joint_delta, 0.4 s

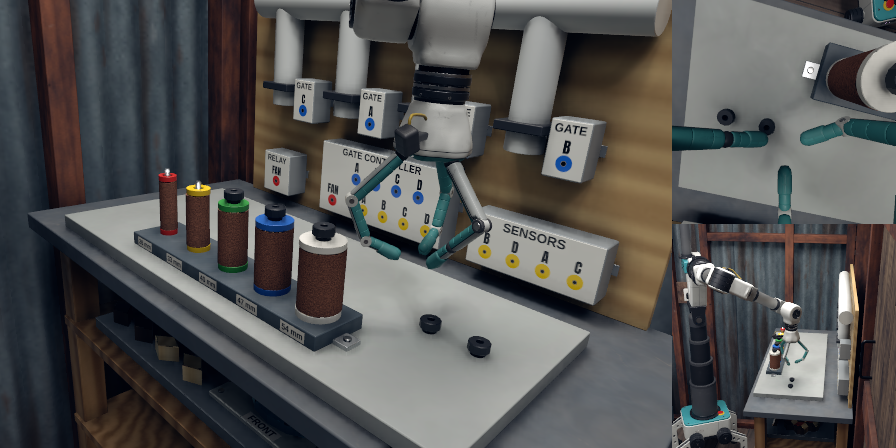R joints 5 101 -34 112 91 -60 -29, 364 -586 941, -1 1 -100, 68 73 0, 38, tips 0 -25 167, 23 13 168, -21 13 168. Torso joints 465. Base. Camera -221 -640 1196, 91 24 -32, 28 -96 7

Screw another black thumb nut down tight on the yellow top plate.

R480454482445458526033501t500501499i499499500m500501500 B500500500
